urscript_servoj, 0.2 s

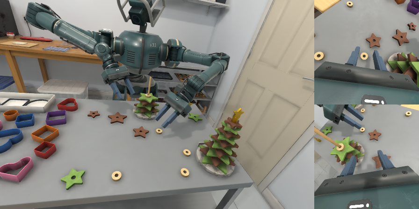R joints 126 49 -125 131 -112 34 51, 440 -83 908, 51 50 -70, 70 -71 0, 64. L joints 98 39 -106 90 -65 36 -26, 568 60 858, 29 -65 -70, -91 -42 1, 40. Torso joints 256. Base. Camera 1021 -86 1205, -84 22 -50, 17 98 15
servoj([2.1969, 0.8633, -2.1799, 2.2909, -1.9629, 0.5993, 0.8959]) # right
rq_move(107) # right
servoj([1.7111, 0.6743, -1.8555, 1.5760, -1.1326, 0.6274, -0.4524]) # left
rq_move(162) # left
set_torso([0.256])
set_base([0.000, 0.000, 0.0000])

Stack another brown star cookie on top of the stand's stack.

servoj([2.0855, 0.9323, -2.1882, 2.2621, -2.1183, 0.6251, 0.9589]) # right
servoj([1.6933, 0.6727, -1.8581, 1.5719, -1.1395, 0.6149, -0.4665]) # left
set_base([0.000, 0.000, -0.0002])
